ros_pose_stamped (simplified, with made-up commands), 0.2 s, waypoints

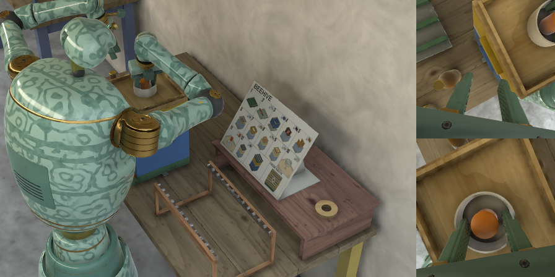R 442 87 335, 18 28 -94, 85 -53 1, 45. L 471 256 382, 17 -30 -94, -87 -50 0, 37. Base. Camera -912 -1278 1664, 60 48 -64, 62 -78 0
right_pose: {position: {x: 0.4424, y: 0.0869, z: 0.3348}, orientation: {x: -0.862, y: -0.479, z: -0.148, w: 0.079}}
right_gripper: {position: 0.0455}
left_pose: {position: {x: 0.4710, y: 0.2561, z: 0.3824}, orientation: {x: 0.852, y: -0.494, z: 0.149, w: 0.089}}
left_gripper: {position: 0.0369}
base: {forward: 0.0000, left: 0.0000, turn_left: 0.000}

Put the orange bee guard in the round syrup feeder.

right_pose: {position: {x: 0.4419, y: 0.0867, z: 0.3365}, orientation: {x: -0.860, y: -0.479, z: -0.153, w: 0.084}}
left_pose: {position: {x: 0.4710, y: 0.2560, z: 0.3824}, orientation: {x: 0.852, y: -0.494, z: 0.149, w: 0.089}}
base: {forward: 0.0001, left: -0.0001, turn_left: 0.000}
